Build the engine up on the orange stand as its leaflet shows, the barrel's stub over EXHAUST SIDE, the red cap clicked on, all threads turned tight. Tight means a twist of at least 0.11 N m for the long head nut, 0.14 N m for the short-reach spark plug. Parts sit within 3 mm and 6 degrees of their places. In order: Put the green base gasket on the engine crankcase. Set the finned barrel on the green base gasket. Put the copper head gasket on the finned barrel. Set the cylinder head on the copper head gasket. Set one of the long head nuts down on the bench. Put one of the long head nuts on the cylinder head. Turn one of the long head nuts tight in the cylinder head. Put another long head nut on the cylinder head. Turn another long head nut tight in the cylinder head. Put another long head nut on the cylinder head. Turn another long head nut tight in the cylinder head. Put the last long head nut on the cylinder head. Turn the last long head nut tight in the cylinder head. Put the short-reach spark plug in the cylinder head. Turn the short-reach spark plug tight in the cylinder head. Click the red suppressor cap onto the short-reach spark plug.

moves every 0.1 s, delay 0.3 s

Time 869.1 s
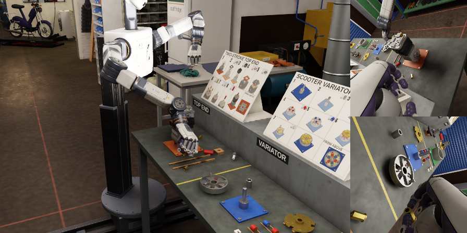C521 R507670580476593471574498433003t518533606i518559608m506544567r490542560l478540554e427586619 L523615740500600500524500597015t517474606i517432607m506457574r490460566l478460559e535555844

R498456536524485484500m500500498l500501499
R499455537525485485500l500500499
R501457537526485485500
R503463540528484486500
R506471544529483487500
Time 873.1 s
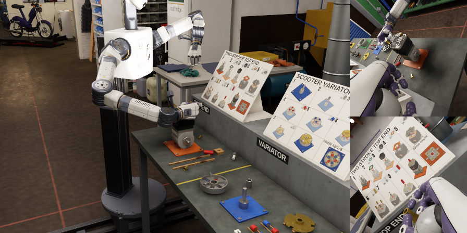C521 R517636645509509599600498491003t517534606i518558608m506544567r490541560l479540554e414614625 L523615740500600500524500597015t517474606i517432607m506457574r490460566l478460559e535555844

R500505500
hold
Rt500501500
Ri500499500
Rt500499500i500501500
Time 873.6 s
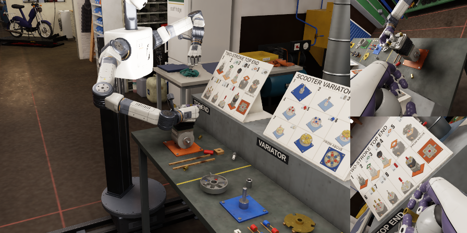C521 R517639645509508599600499491003t517534606i518558608m506544567r490541560l479540554e415618626 L523615740500600500524500597015t517474606i517432607m506457574r490460566l478460559e535555844

Rt500497500i500504500
Rt500494500i499506499
Rt500494502i499507500m500500502r500500502l500500502
Rt500498500i499504500m500499505r500499504l500500503
Rm500499505r500499505
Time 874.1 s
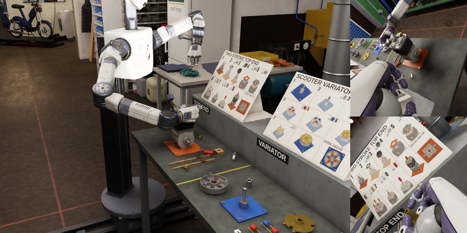C521 R517639645509508599600499491006t517532606i518560608m506544567r490541560l479540554e415618626 L523615740500600500524500597015t517474606i517432607m506457574r490460566l478460559e535555844

Rm500500504r500499503
Rr500500502l500500502
Rm500500502l500499502
hold
hold
R500501500
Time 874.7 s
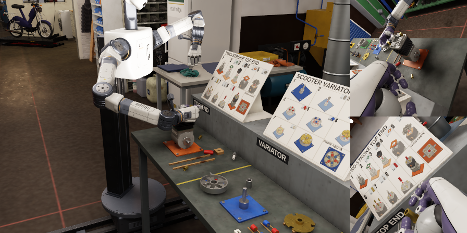C521 R517639645509508599600499491011t517528607i517566608m507544573r490540565l478540558e415618626 L523615740500600500524500597015t517474606i517432607m507457574r490460566l478461559e535555844

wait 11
R500499500487491500500e511504502
R501498500474482500500e525500501
R502497500466473497500
R503497500466468495500
R503498501467463491500
R502498502469460487500e551475502
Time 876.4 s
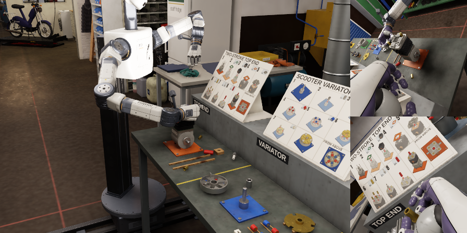C521 R517639645498524597600498502011t517528607i517566608m507543574r490540566l478539559e419619627 L523615740500600500524500597015t517474606i517432607m507457574r490460566l478460559e535555844

R501498502473458484500
R501497502476455481500
R501498502481453479500
R501499503485451478500e530486509
R501499503490450477500e523483506
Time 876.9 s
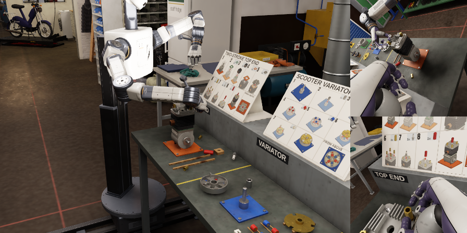C521 R516640644459571557580498560011t517528607i517566608m507543574r490540566l478539559e442609627 L523615740500600500524500597015t517474606i517432607m507457574r490460566l478460559e535554844

R501499503494448477500e516474502
R500500502499447478500e513469500
R499500502503445479500e513468500
R499501502506444482500e514467502
R500501503508443486500t500505500i501495500e515463505
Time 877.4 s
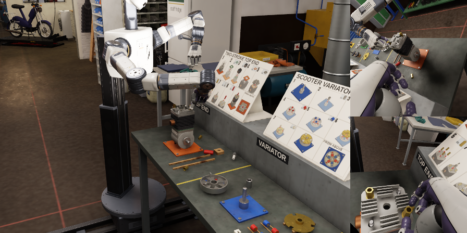C521 R517641643467594504511499599011t517528607i517566608m507543574r490540566l478539559e455601630 L523615740500600500524500597015t517474606i517432607m507457574r490460566l478460559e535554844

R500502502508441490500e518460509 Le500502500
R499501501507444494500i501495500e517470510
R499500501505462497500i500499500
R499501500t500501500
Rt500501500
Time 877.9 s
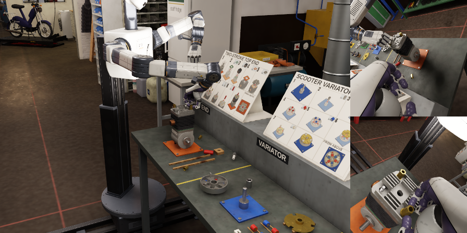C521 R518641644497600496426500567006t517532607i518562608m507543574r490540566l478539559e462584632 L523615740500600500524500597015t517474606i517432607m507457574r490460566l478460559e535555844

R500501499500500500500t500503500
Rt500503500
Rt500503500
R501500500500513500500t500499499i500498499
R501500499500537500500t500502497i501494497m500500498r500500499l501500499e486502491 Le500499500
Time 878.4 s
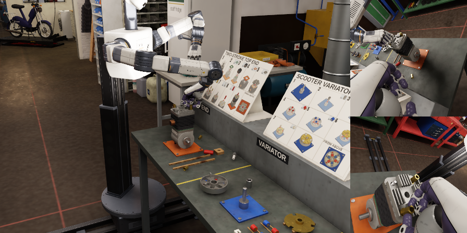C521 R518642644500600500408500539003t517534607i518562608m507543574r490540566l478539559e464580633 L523615740500600500524500597015t517474606i517432607m507457574r490460566l478460559e535555844

R500501498500557500500t501506495i502491495m500500497r500500497l501501497
R500500498500566500500t501507496i502491495m500500497e461502478 Le500499499
R500500498500567500500t501507497i501491496m500500497r500500497
R500499498500568499500m500500497r500500497l500500498e443500476
R500499498500568499500m500500497l500500498
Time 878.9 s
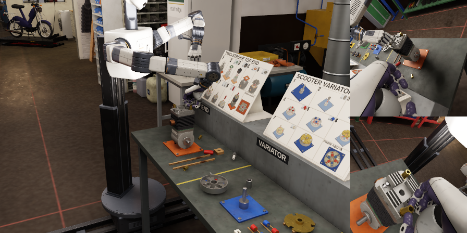C521 R518642644500600500430500572001t518536605i518561607m507543573r490540565l479539558e459581630 L523615740500600500524500597015t517474606i517432607m507457574r490460566l478460559e535555844

R500499499501568499500m500500497r500500497l500500498e438494484
R500500499501564499500m500500497r500500497l500501498
R500499500501556499500e454487494
R500499501500549499500m500500497r500501498l500501498
R500499501500545499500
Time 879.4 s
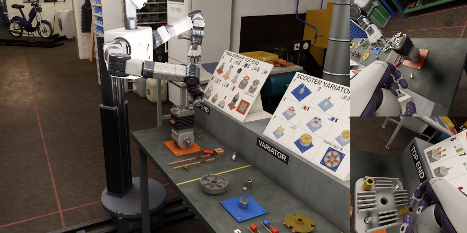C521 R518642643499600499534501594001t518536606i518560607m507543568r490540560l479540555e434581620 L523615740500600500524500597015t517474606i517432607m507457574r490460566l478460559e535554844

R500499501500541499500e480488500
R500500502500538499500m500501498r499501499l500501499
R500500502500537500500e494497500
R500500502500539500500
R501500502499540500500t502509496m500501500r500501499l500500499
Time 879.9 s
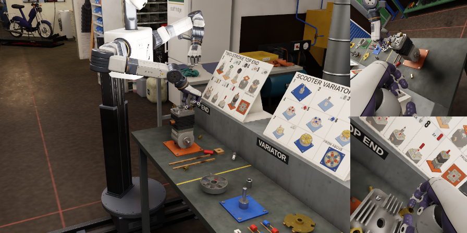C521 R517642642500600500593500538001t517535606i518559608m507543564r491541557l478541552e417575619 L523615740500600500524500597015t517474606i517432607m507457574r490460566l478460559e535555844

R501500502499541500500
R501500502499545501500
R502500502500552501500e537494503
R502500503499558501500
R502500503499563501500
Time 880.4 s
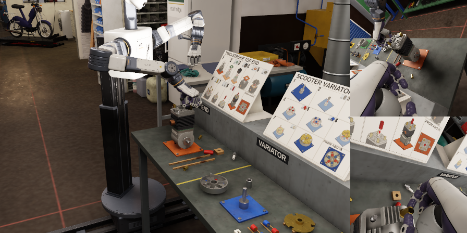C521 R517642643500600500597500475002t516535606i518559608m507545563r490542556l478542551e417575619 L522615740500600500524500597015t517474606i517432607m507457574r490460566l478460559e535554844

R503500502499566501500e566498517
R503500502499567501500
R504500502499567502500e559500523
R504500502500567502500e554488527
R504500502500567502500e548475530
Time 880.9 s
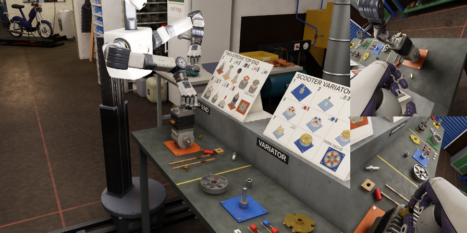C521 R516642643501600501534501406002t516535606i518559608m507545563r490542556l478542551e439574622 L522615740500600500524500597015t517474606i517432607m507457574r490460566l478460559e535555844

R504499501500568501500e540476529
R504499500500546501500t502504498i501496498e525481521
R503499499500499501500t500500499i500499500e505486507
R501499498500456501500t500497501i500501500e487485495
R500500499500436501500t500494502i500503499
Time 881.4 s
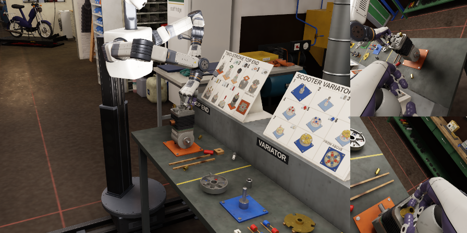C521 R517642644501600500431501428002t516536606i518560608m507545563r490542556l478542551e463567634 L522615740500600500524500597015t517474606i517432607m507457574r490460566l478460559e535555844

R499500499500432501500t500494501i500505499m500499502r500499502l500499501e465486483
R499500500500433500500t501494501m500499505r500499504l500498504e454499476
R499499500500432500500t501497500m500500506l501497504
R500500499500433500500m500500506r500499507l501499505e436520471
R500500498500434500500m500500506r500499505
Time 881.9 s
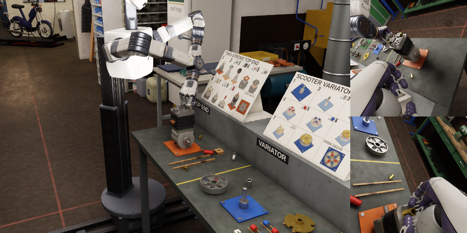C521 R517642643500600500477500403008t516531607i518564608m507545563r490542556l478542551e457560632 L523615740500600500524500597015t517474606i517432607m507457574r490460566l478460559e535555844

R500501498500437500500r500499505l501500502
R500499499500441499500m500499503r500500502l500500502e450511491
R501499499500450499500r500500502
R501500499501458499500l500500502
R501500499501462499500e487500500
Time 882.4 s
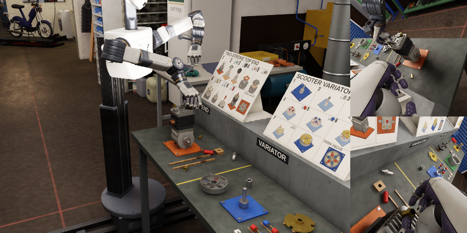C521 R517642643499600500577501436012t517528607i518566608m507544573r490540564l479540557e429567621 L523615740500600500524500597015t517474606i517432607m507457574r490460566l478460559e535555844

R501501498501464500500
R502500498501465500500e496509498
R501500499500465500500e500521497
R501500500500464499500e503527497
R501500500500460499500e510529498
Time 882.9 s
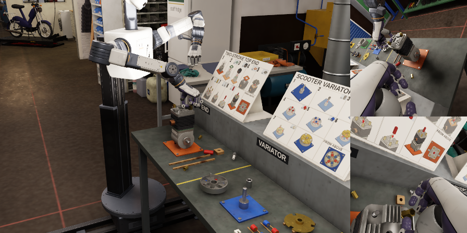C521 R517642643499600499600501504012t517528607i518566608m507543574r490540566l478539559e418568620 L523615740500600500524500597015t517474606i517432607m507457574r490460566l478460559e535555844

R501500500501455500500e518534499 Le500500500
R501500501500450500500e528531501 Le500498500
R501501501500444500500
R501500501500438500500
R501500502500433500500
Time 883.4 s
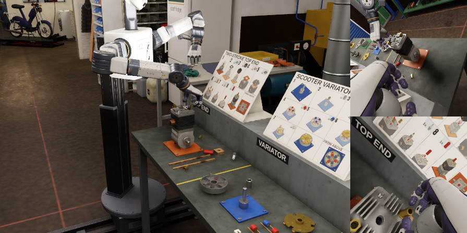C521 R518641643500600499578501562012t517528607i518566608m507543574r490540566l478539559e421580619 L523615740500600500524500597015t517474606i517432607m507457574r490460566l478460559e535555844

R501500502500432500500t500505499i500495500e562497519
R501500502499432501500
R500499501499432501500t500504500i500495500e555490525
R500499501499432501500i501495500e544487524
R500498500498436500500i501495500e535478521
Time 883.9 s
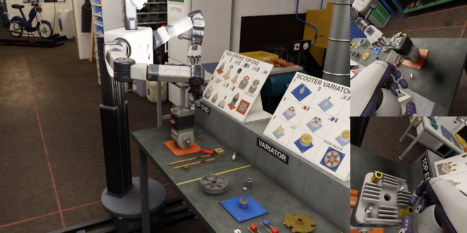C521 R518642644501600501488499599010t517529607i518565608m507543574r490540566l478539559e445587623 L523615740500600500524500597015t517474606i517432607m507457574r490460566l478460559e535554844

R499499499498458500500t500502500i500499500
R500498498498481501500t501503500i500500499
R500500496t501503500
Rt500503500
Rt500499499
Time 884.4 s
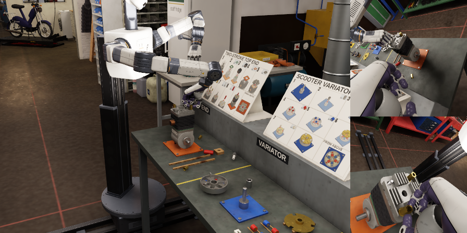C521 R518642645500600502409500542003t517534607i518560609m507543574r490540566l478539559e464581633 L523615741500600500524500597015t517474606i517432607m507457574r490460566l478460559e535554844

Rt500501498i500495498r500500499
R500500500499504500500t501504496i501492496m500500497r500500497l501500497
R501500499500525499500t501508496i502490495e491499494
R501500498500548499500m500500497r500500497
R502500498500563499500m500500497r500500497l501500498
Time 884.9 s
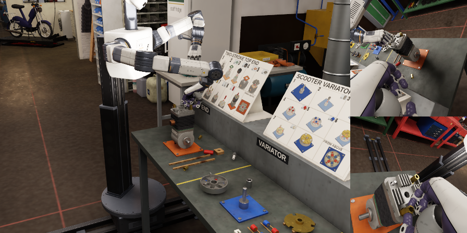C521 R518642644500600500408499539002t517535606i518561608m507543574r490540566l478539559e464580633 L523615740500600500524500597015t517474606i517432607m507457574r490460566l478460559e535554844

R501500498500567500500m500500497r500500497l500500498e456503477 Le500500499
R501500498500568500500m500500497r500500497l500500498
R500500498500568500500m500500497r500500497l500500498e440498478
R500500499501568499500m500500497l500501498
R500500499501567499500m500500497r500501497l500501498e439492486 Le500500499
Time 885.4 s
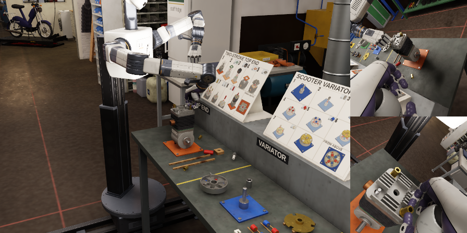C521 R518642644500600499457501590000t518536606i518560607m507543569r490540561l479539555e453582627 L523615740500600500524500597015t517474606i517432607m507457574r490460566l478460559e535554844

R500499500501561499500
R500499500500552499500t501508496m500501498l500501499e461485496
R500499501500547499500
R500499501500542499500r499501499l500501499
R500499501500539499500
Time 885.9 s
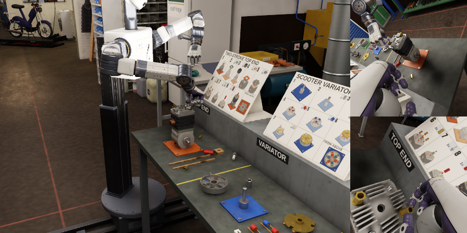C521 R518642643499600500561501579001t518536606i518559607m507543565r490541557l479540552e427579619 L522615740500600500524500597015t517474606i517432607m507457574r490460566l478460559e535554844

R500500502500538500500
R501500502500538500500m500501499r500502499
R501500502500539500500
R501499502499540500500
R501499502499543500500
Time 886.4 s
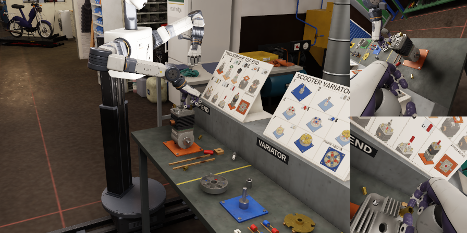C521 R517642642500600500598500520002t517535606i518559607m507544563r490542556l478542551e416574619 L523615740500600500524500597015t517474606i517432607m507457574r490460566l478460559e535554844

R502500502499549500500
R502500502499555501500
R502499502499561501500
R503499502499565501500e562496513
R503499502499567501500
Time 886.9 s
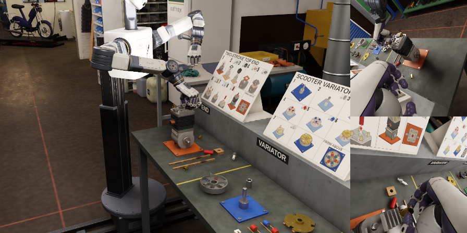C521 R517642643500600501588500452002t517535606i518559607m507545563r490543556l478542551e421574619 L522615740500600500524500597015t517474606i517432607m507457574r490460566l478460559e535554844

R503499502499567501500e560501521
R503500502500568501500e556494525
R503500502500567502500e551480529
R503500502500568502500e544475530
R504499501500563502500t502507496i501494497e534480526
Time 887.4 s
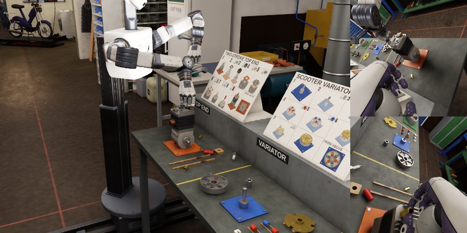C521 R516642643501600501501501400002t516535606i518559607m507545563r490543556l478542551e448574625 L522615740500600500524500597015t517474606i517432607m507457574r490460566l478460559e535554844

R504499500500522501500t501503499i501497499e515484514
R502499499500475501500t500498500i500500499e495483501
R500500499500442500500t500495502i500502499
R499499499500434501500t499493502i499504499
R499500500500432501500t499495500
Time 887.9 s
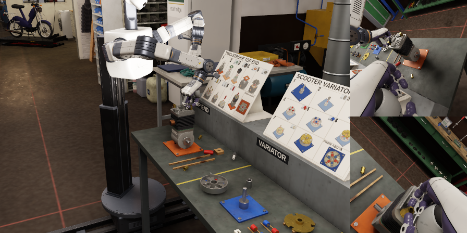C521 R517642644500600500420500440002t517536605i518561608m507545563r490543556l478542551e465565636 L523615740500600500524500597015t517474606i517432607m507457574r490460566l478460559e535554844

R500499500500433501500t500497500m500499504r500498504l500499503e451503475
R500500499500433500500i500501501m500498507
R500500498500434500500t501499500i500501501m500499508r500498507l501498506e435520474
R499501498500436500500m499499507r500500504
R499500499500439499500r500500504l500500503
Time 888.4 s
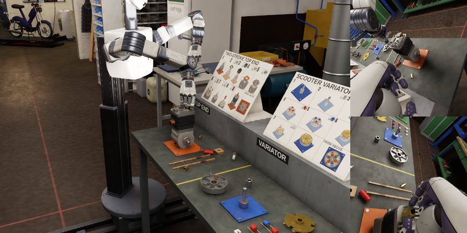C521 R517642644499600500511500401010t516529606i518564607m507545563r490543556l478541551e450561628 L523615740500600500524500597015t517474606i517432607m507457574r490460566l478460559e535554844

R501499499500446499500m500500503r500500502l500500502e456507493
R501500499501453499500r500500502l500500502
R501500499501460500500r500500502
R501501499501463500500
R502500499500464499500r500499501
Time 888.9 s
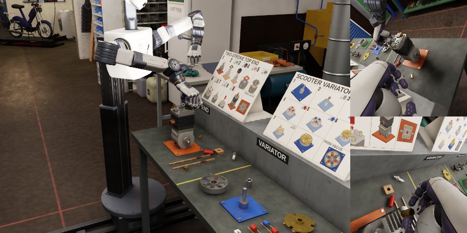C521 R517642643499600499591500459011t517529606i518565608m506543573r490541564l478540558e423568620 L523615740500600500524500597015t517474606i517432607m507457574r490460566l478460559e535555844

R501500498500465499500e498513498
R501499499500465499500e501523497
R501500500501463500500e506529497
R501500500501458500500e514532498
R501500500500453500500e524533500 Le500501500
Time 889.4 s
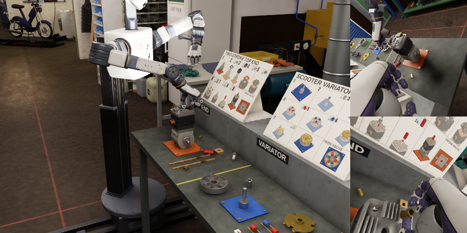C521 R518642643500600499598500521011t517529606i518565608m507543574r490540566l478539559e418570619 L523615740500600500524500597015t517474606i517432607m507457574r490460566l478460559e535554844

R501501501500447500500
R501501501500440500500
R501500502500435500500
R501500502500433500500e563503517
R501500502499432500500t500505500i500495500e562495521
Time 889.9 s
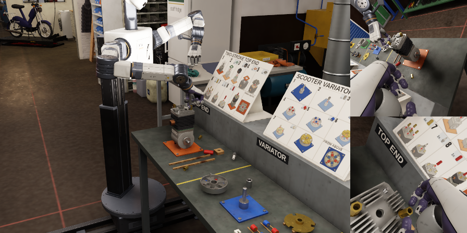C521 R518642643500600500560500580011t517529606i518565608m507543574r490540566l478539559e426584619 L523615740500600500524500597015t517474606i517432607m507457574r490460566l478460559e535554844

R500499501499432501500
R500499501499432501500i501495500e551492525
R500499501498432501500t501502500i501495500e541483523 Le500501500
R500499500498446500500i500499500e528477517 Le500501499
R499499499498470501500t500498500i500499499
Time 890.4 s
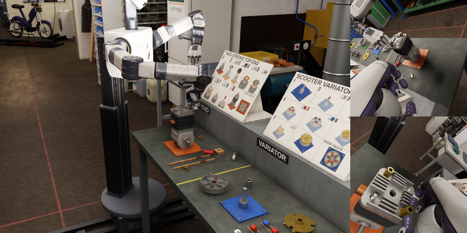C521 R518642644501600501456500590006t517532606i518562608m507543574r490540566l478539559e453586627 L523615740500600500524500597015t517474606i517432607m507457574r490460566l478460559e535554844

Rt500500499i501495497m500500499r500500499
R500500496t500504497i501492495m500500497r500500497l501500497
Rt501507496i502490495
Rm500500497r500500497
R502499498499506499500t501506498i502490496m500500497r500500497l501500498
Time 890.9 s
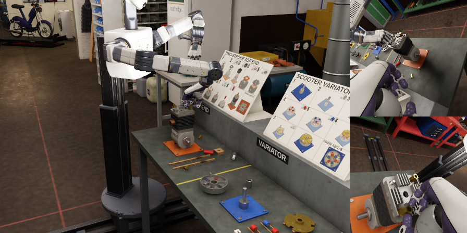C521 R518642645500600501408499539004t517533606i518560608m507543574r490540566l478539559e464580633 L523615741500600500524500597015t517474606i517432607m507457574r490460566l478460559e535554844

R502499498499527499500i502490495m500500497l500500498
R502500497499550499500m500500497r500500497l500500498e477504486
R502500497500564500500m500500497r500500497l500500498
R502500497500568500500m500500497l500501498e455501477 Le500500499
R501500497500569500500m500500497r500501498l500501498
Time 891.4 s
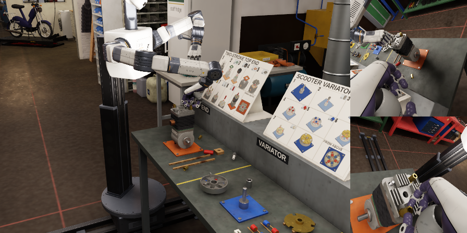C521 R518642645500600500413500549001t518535605i519559608m507544569r490540561l479540555e463580632 L523615741500600500524500597015t517474606i517432607m507457574r490460566l478460559e535554844

R500500497500569500500r500501498l500501498e440497478
R500500497500569500500m500501498
R499500498500566499500e441491487
R499499499500560499500r499501499l500501499
R499499499500552499500e460486496
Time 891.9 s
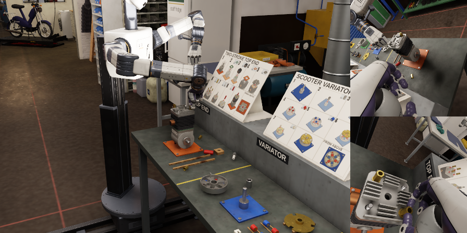C521 R518642644500600499503501600002t518535605i520558608m507544564r490541558l478541552e442582622 L523615740500600500524500597015t517474606i517432607m507457574r490460566l478460559e535554844

R499499500501548499500
R499499501500543499500t501508496r500502499
R499499501500539499500
R499500502500537499500
R499500502500538500500
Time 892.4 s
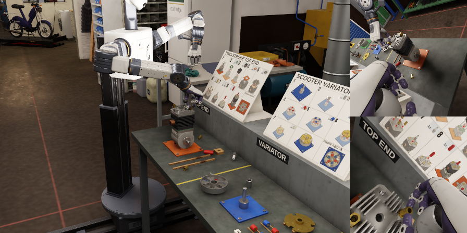C521 R518642643499600500583501555002t518534606i520558608m507545563r490541556l478542551e420576619 L523615740500600500524500597015t517474606i517432607m507457574r490460566l478460559e535555844

R500500503500540500500
R500499503500541500500
R501499503499543499500
R501500503499549500500
R501499503499556500500
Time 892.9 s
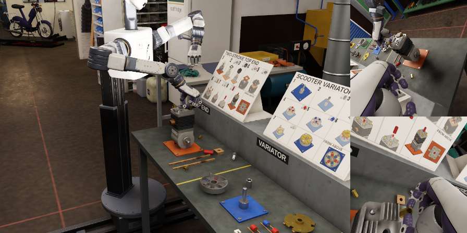C521 R517642642499600500600501493002t517534606i520558608m507545563r490543556l478542551e417574619 L523615740500600500524500597015t517474606i517432607m507457574r490460566l478460559e535555844

R502500503500561500500
R503499503500565500500e564496515
R503499503499567500500
R504499503499568501500t503508496e560501521
R504500503499568501500e557494526
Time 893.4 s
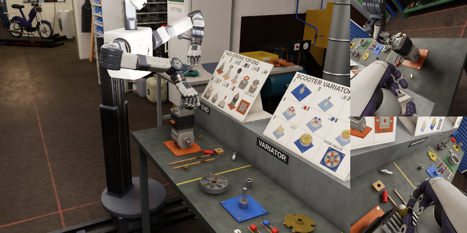C521 R516642643500600501561501421002t517534606i520558608m507545563r490543556l478542551e431574620 L522615740500600500524500597015t517474606i517432607m507457574r490460566l478460559e535555844

R504500503500567501500e550479529
R504500502500567501500e543474530
R504499501500560501500t502506498i500493497e532480525
R504499500500519501500t501502499i500497499e514485513
R503499499500472500500t499499500i500501500e494484500
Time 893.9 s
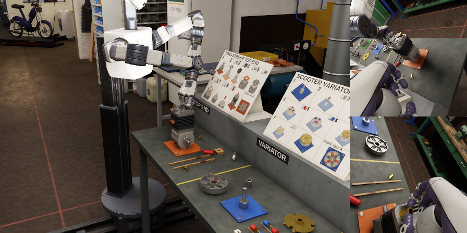C521 R516642644500600500456501410002t517535605i520558608m507545563r490543556l478542551e458571630 L522615740500600500524500597015t517474606i517432607m507457574r490460566l478460559e535554844

R501499499500441500500t499496500i500502499
R500499499500433500500t499494500i500504499e467483484
R500500500500431500500t500493501i499506499m500499505r500498504l500499504e458493478
R500500499500432500500t501496501m500500506r500499503l500499503e449504474
R500500499500432500500i499502500m500500506r500498507l501498506e439517471
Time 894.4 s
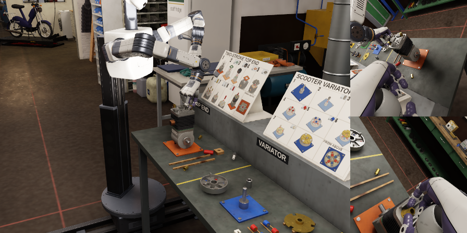C521 R517642644500600500447500415004t517534605i519561609m507545563r490543556l478542551e461562634 L523615740500600500524500597015t517474606i517432607m507457574r490460566l478460559e535555844

R500499498500433499500m500500506r500499504l500499502
R499500499500436499500m500499505l501498503
R500499499500439499500r500500502l501499503
R500499500500446499500r500500502
R501500499501455499500r500500502e471503497
